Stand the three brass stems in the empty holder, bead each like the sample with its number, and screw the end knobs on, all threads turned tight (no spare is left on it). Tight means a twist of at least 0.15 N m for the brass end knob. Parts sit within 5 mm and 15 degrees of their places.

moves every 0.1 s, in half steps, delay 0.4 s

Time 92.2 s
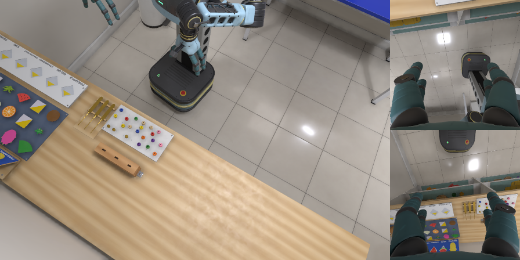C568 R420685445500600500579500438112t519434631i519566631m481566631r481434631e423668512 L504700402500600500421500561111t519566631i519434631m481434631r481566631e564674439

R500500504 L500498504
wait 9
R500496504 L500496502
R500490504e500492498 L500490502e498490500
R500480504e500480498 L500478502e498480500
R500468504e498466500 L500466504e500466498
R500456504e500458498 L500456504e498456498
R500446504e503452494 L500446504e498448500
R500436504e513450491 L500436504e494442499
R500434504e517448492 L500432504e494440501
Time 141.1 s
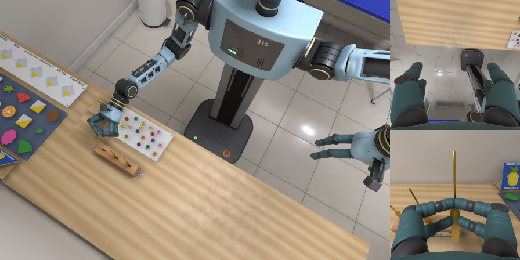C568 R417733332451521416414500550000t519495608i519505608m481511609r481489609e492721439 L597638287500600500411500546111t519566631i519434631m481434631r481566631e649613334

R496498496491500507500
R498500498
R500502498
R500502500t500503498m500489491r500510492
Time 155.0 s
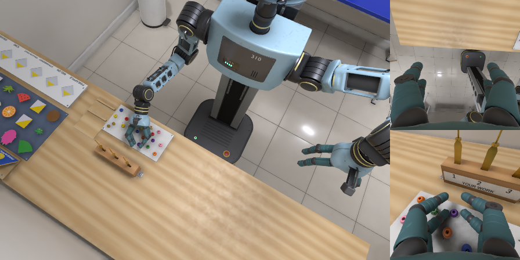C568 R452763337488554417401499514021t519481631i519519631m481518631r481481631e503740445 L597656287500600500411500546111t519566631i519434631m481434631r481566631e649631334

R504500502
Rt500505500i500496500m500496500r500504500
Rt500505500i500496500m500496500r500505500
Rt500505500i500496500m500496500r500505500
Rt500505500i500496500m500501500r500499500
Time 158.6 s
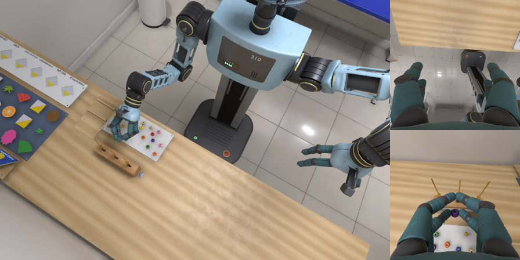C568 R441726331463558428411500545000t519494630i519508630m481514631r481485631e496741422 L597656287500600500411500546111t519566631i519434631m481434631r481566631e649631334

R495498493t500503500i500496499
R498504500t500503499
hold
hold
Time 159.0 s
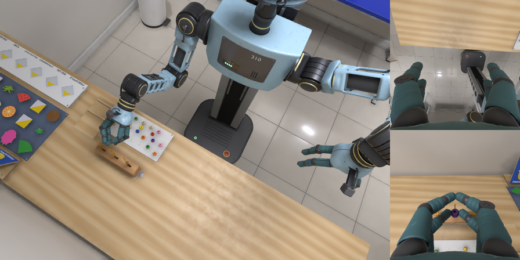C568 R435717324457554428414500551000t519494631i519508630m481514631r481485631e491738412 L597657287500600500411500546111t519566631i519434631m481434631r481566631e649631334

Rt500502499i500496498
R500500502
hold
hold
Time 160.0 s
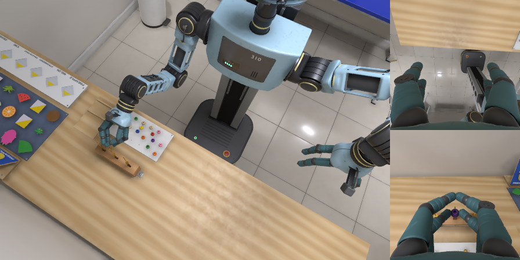C568 R434718322457554427414500551000t519495631i519508631m481514631r481485631e490738410 L597656287500600500411500546111t519566631i519434631m481434631r481566631e649631334

R500530502t500502499
R500546502
R500568502
R498580502
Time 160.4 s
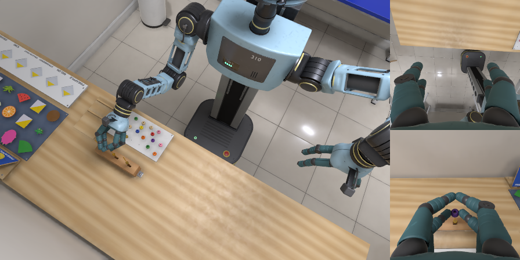C568 R432719319457554427414500551000t519494631i519508631m481514631r481485631e490737409 L597657287500600500411500546111t519566631i519434631m481434631r481566631e649631334

R500578502
R500562502
R502538502
hold
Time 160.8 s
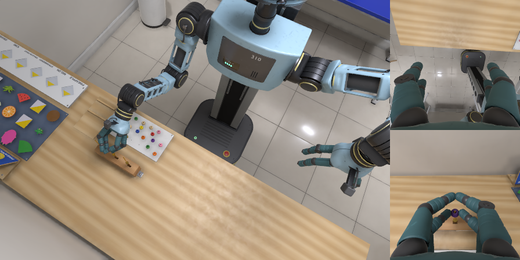C568 R432726318457554427414500551000t519494630i519508630m481514631r481485631e492738412 L597656287500600500411500546111t519566631i519434631m481434631r481566631e649631334

hold
hold
hold
R500498504t500501500i500498499m500496499r500504499
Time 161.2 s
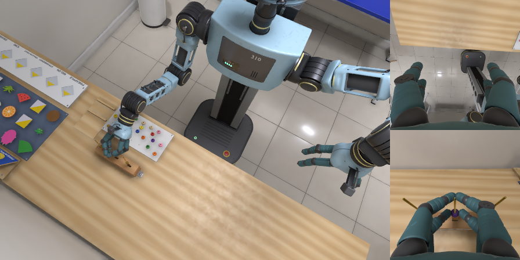C568 R432738318457554427414500551000t519494630i519508630m481514631r481485631e496740416 L597656287500600500411500546111t519566631i519434631m481434631r481566631e649631334

Rt500495501i500504500m500500499r500501500
R501498506t500488500i500510500m500503500r500497500
R503498508t500487500i500511500m500504500r500496500
R515498530t500491500m500504501r500496500e507504525
R528498553502498498500m500503500e515508548
R534502578507490495500m500501500r500499500
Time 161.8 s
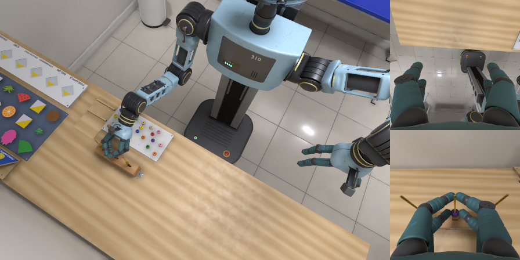C568 R432738319457554427414500551001t519492631i519509630m481515631r481485631e496740416 L597656287500600500411500546111t519566631i519434631m481434631r481566631e649631334

R533510588513480491500
R527520587521472490500
R521524583525466491500
R517528582527464491500
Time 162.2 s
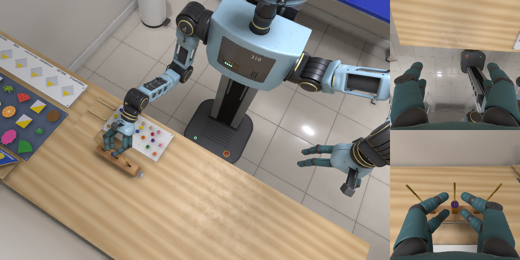C568 R436738326459555427413500549021t519481631i519519631m481519631r481481631e498741423 L597657287500600500411500546111t519566631i519434631m481434631r481566631e649631334

R517530586525464491500
R520534599517470494500
R522540611506476497500
R522546615498482500500
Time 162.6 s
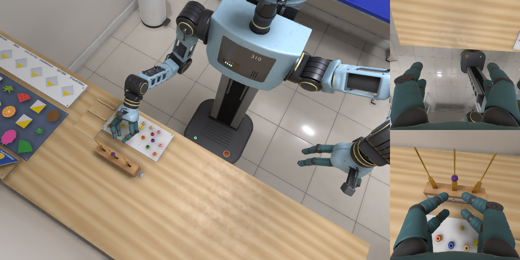C568 R441742340474566429406499533022t519481631i519519631m481519631r481481631e494740435 L597656287500600500411500546111t519566631i519434631m481434631r481566631e649631334

R521550605496486500500
R514552574496490500500
R508550541
R502538516
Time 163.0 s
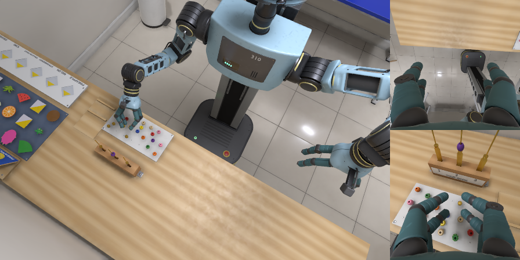C568 R444748355486571431402500519022t519481631i519519631m481519631r481481631e495739446 L596656287500600500411500546111t519566631i519434631m481434631r481566631e649631334

R501524506
hold
R500504502
R500502502
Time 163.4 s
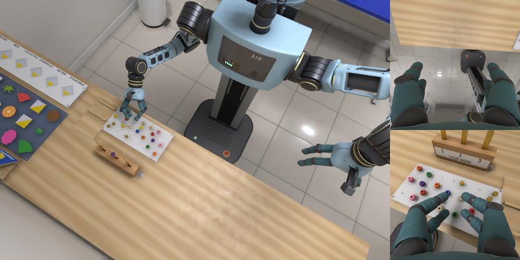C568 R446757367490569429401500514022t519481631i519519631m481519631r481481631e506735458 L597656287500600500411500546111t519566631i519434631m481434631r481566631e649631334

hold
hold
hold
hold
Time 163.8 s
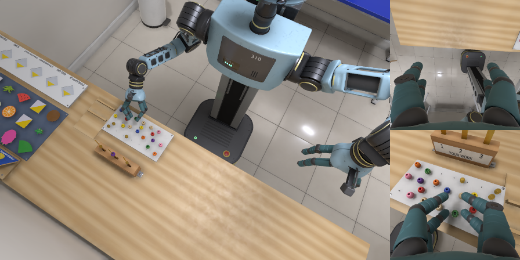C568 R447759367490570429401500514022t519481631i519519631m481519631r481481631e506735458 L597656287500600500411500546111t519566631i519434631m481434631r481566631e649631334

R502506504490500503500
R501512508477500504500
R503518510469500505500
R503518510467500505500
R501520508477500504500
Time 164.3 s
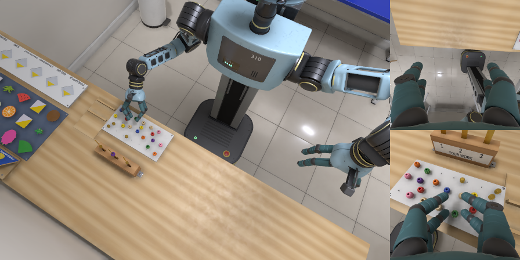C568 R446759367490570429401500514022t519481631i519519631m481519631r481481631e507735459 L597656287500600500411500546111t519566631i519434631m481434631r481566631e649631334

R500518504
hold
hold
R500500500
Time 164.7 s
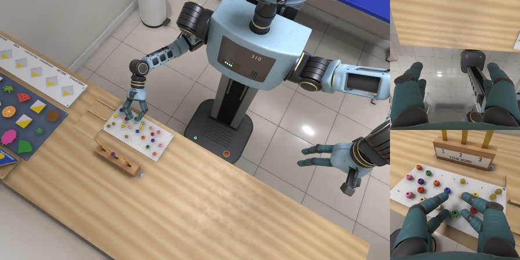C568 R447761368489558419401500514022t519481631i519519631m481519631r481481631e513734460 L597656287500600500411500546111t519566631i519434631m481434631r481566631e649631334

hold
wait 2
Rt500505500i500496500m500495500r500505500
hold
Rt500505500m500495500
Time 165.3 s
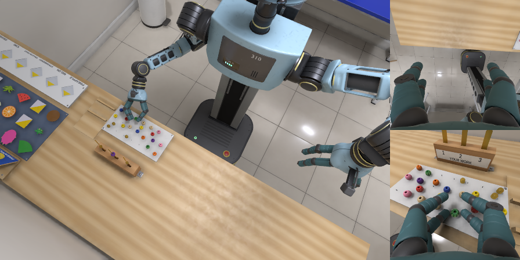C568 R447763368488554417401500514022t519481631i519519631m481519631r481481631e514734460 L597656287500600500411500546111t519566631i519434631m481434631r481566631e649631334

Rt500505500i500496501m500495500r500505500
Rt500505500i500496501m500499500r500501500
Rt500505500i500496500m500500499
Rt500505500i500495500
Rt500505500i500494500
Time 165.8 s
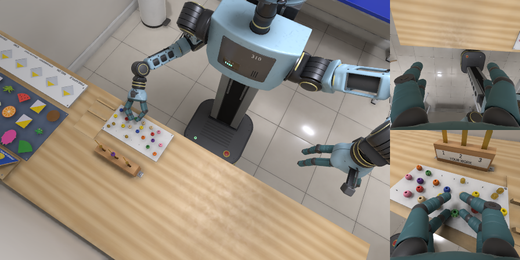C568 R447763368488554417401500514013t519486631i519516631m481515631r481484631e514734460 L597656287500600500411500546111t519566631i519434631m481434631r481566631e649631334

Rt500504500
Rt500503500i500495500m500501500
Rt500502499i500497498m500497499r500505498
Rt500506497i500491495m500491497r500511496
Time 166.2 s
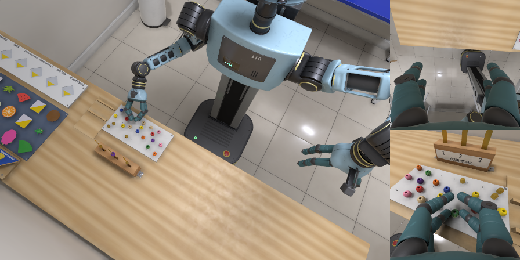C568 R447763368488554417401500514001t519493631i519510631m481516631r481484631e514734460 L597656287500600500411500546111t519566631i519434631m481434631r481566631e649631334

Rt500503498i500496497m500495499r500506498
Rt500502499i500496498
hold
hold
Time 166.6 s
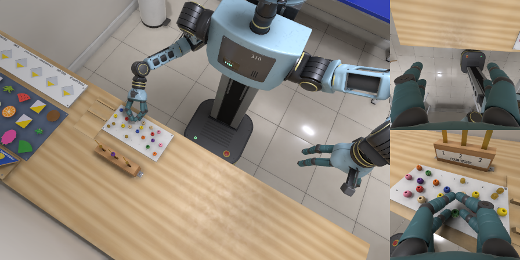C568 R447763368488554417401500514000t519495631i519508631m481515631r481486631e514734460 L597656287500600500411500546111t519566631i519434631m481434631r481566631e649631334

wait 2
R502500500
hold
R500498500
R500494500
R500492502
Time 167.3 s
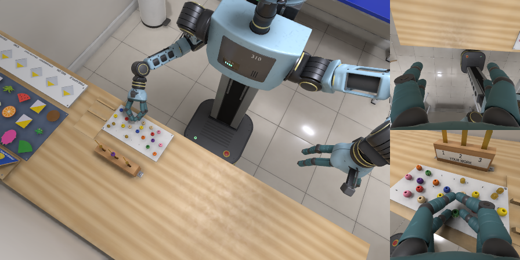C568 R447763368488554417401500514000t519495631i519508631m481515631r481486631e514734460 L597656287500600500411500546111t519566631i519434631m481434631r481566631e649631334

R500490502
R500490502t500501499
R500492502
Ri500497499
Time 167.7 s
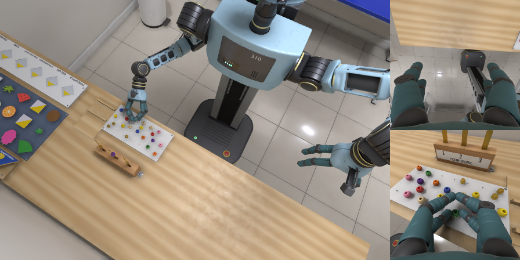C568 R447763368488554417401500514000t519495631i519508631m481515631r481486631e514734460 L597656287500600500411500546111t519566631i519434631m481434631r481566631e649631334

Rt500502499
hold
hold
R500476500
